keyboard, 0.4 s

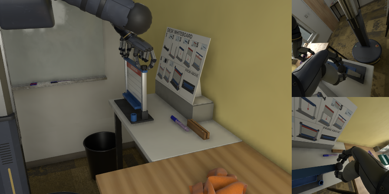R -8 309 1167, 0 100 0, 97 0 -25, 28, tips 14 25 124, 25 68 125, 6 68 125, -10 43 56, -22 41 51. L -101 307 1407, 0 100 0, 39 0 92, 28, tips 16 -26 124, 24 -69 125, 5 -69 125, -10 -43 56, -22 -42 51. Camera 571, 0 36 93, 100 0 0

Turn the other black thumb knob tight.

R> r1 q44 z7 thumb 1 -2 0 index -1 1 0 ring 0 -1 6 little 1 -2 5 L> q41 z7 thumb -1 1 0 index 0 -1 0 middle 1 0 0 ring 0 2 5 little 1 3 5
